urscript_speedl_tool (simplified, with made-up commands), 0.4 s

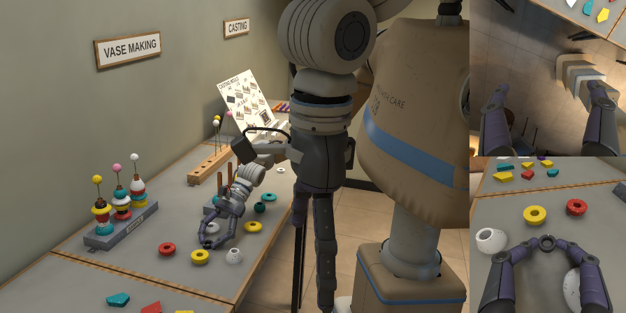R -75 627 930, -51 57 -64, -78 0 63, 26, tips 0 -22 146, 0 20 146. L 82 269 379, 0 100 0, -3 0 100, 126, tips 0 75 146, 0 -74 147. Base. Camera 640, 0 38 93, 100 1 0

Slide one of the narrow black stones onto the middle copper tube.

right: speedl(in_tool([0.045, 0.010, -0.053, -0.04, 0.00, 0.04]), a=5)
right: rq_move(232)
right: set_thumb([0.000, -0.003, 0.000])
right: set_index([0.000, 0.006, 0.002])
left: speedl(in_tool([0.001, 0.000, 0.000, 0.00, 0.00, 0.00]), a=5)
left: rq_move(0)
left: set_thumb([0.000, 0.000, 0.000])
left: set_index([0.000, 0.000, 0.000])
set_base([0.000, 0.000, 0.000])
